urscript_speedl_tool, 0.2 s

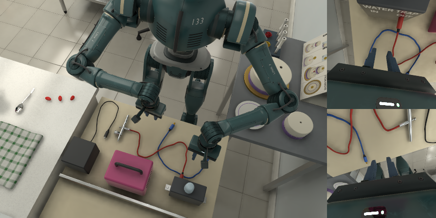R -7 952 489, 4 99 11, -91 -1 42, 29. L 186 978 310, -5 99 -13, -91 1 41, 30. Base. Camera 1071, 4 88 48, 100 -4 0

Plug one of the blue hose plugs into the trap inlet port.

speedl(in_tool([-0.070, -0.212, 0.105, 0.03, -0.57, 0.34]), a=5) # right
rq_move(188) # right
speedl(in_tool([-0.218, -0.125, 0.031, -0.01, -1.25, 0.35]), a=5) # left
rq_move(185) # left
set_base([0.000, 0.000, 0.00])
